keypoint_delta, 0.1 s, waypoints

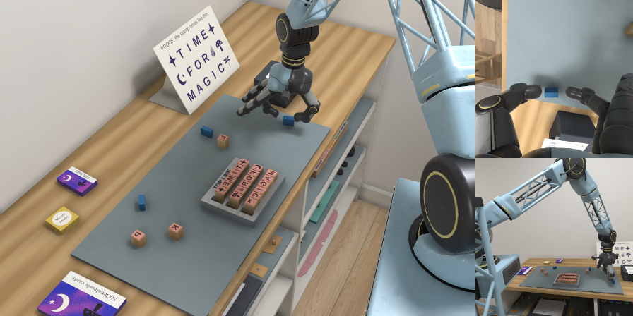R 136 936 1193, -4 100 0, -96 -4 27, 41, tips 0 -33 158, 30 122 159, 0 31 160, -30 124 157. Base. Camera 996, 0 67 74, 100 0 0

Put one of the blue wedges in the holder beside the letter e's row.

R508506520503500500495499503t500500500i500503497m500500499r500500500 B500500500
